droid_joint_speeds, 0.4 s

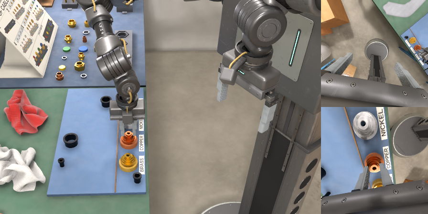R joints 76 46 -115 118 -63 -25 -78, 371 -302 67, -1 0 -100, -84 55 0, 27. L joints 133 24 -96 131 -70 36 -158, 363 136 465, 0 0 -100, 0 -100 0, 110. Torso joints 903. Camera 895 547 1020, -47 -60 -65, -80 60 2

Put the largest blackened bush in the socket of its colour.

[0.06, 0.02, 0.01, 0.08, -0.07, 0.03, 0.07, 0.42, 0.00, 0.00, 0.00, 0.00, 0.00, 0.00, 0.00, 0.00, 0.000]
